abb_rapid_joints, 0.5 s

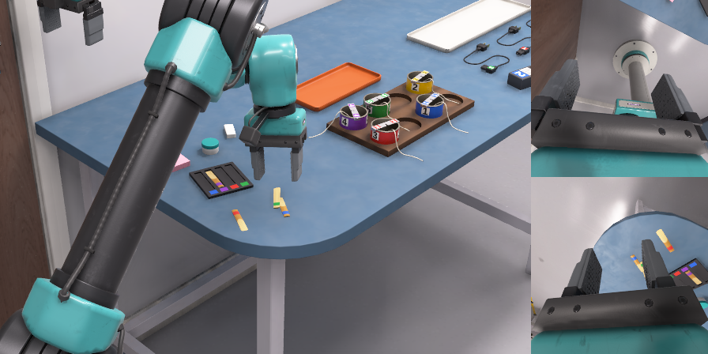R joints -18 42 98 -29 61 18, 622 -140 153, -13 -16 -98, -35 93 -10, 53. L joints -7 25 92 -22 67 16, 620 307 302, 0 0 -100, 0 -100 0, 94. Camera -454 -813 943, 71 46 -53, 55 -84 1
T_ROB_R: MoveAbsJ [-17.9,41.8,98.0,-28.7,61.0,18.0], vmax, fine, tool0;
T_ROB_R: g_MoveTo 53.1;
T_ROB_L: MoveAbsJ [-6.8,25.2,91.8,-21.7,67.1,16.1], vmax, fine, tool0;
T_ROB_L: g_MoveTo 94.0;

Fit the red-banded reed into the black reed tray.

T_ROB_R: MoveAbsJ [-22.0,58.5,85.3,-30.0,74.4,-2.3], vmax, fine, tool0;
T_ROB_R: g_MoveTo 28.4;
